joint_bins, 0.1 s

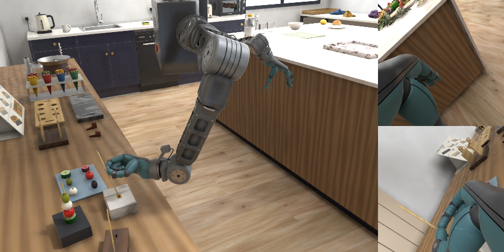R joints -37 95 -75 105 -78 65 93, -305 -523 128, -92 -39 -5, -39 92 1, 0, tips 17 37 106, 19 51 108, 6 45 64, -10 42 58. L joints 60 24 -77 117 28 -98 81, 460 -6 169, 0 0 -100, -100 0 0, 96, tips 15 12 123, 21 -106 124, 4 -106 125, -13 -107 122. Torso joints 382. Base. Camera -175 -1371 632, 14 90 -41, 99 -17 -4

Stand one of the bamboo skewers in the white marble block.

128 128 128 126 131 128 125 0 128 128 128 128 128 128 128 128 128 128 128 128 128 128 128 128 128 128 128 255 128 128 128 128 128 128 128 128 128 128 128 128 128 128 128 128
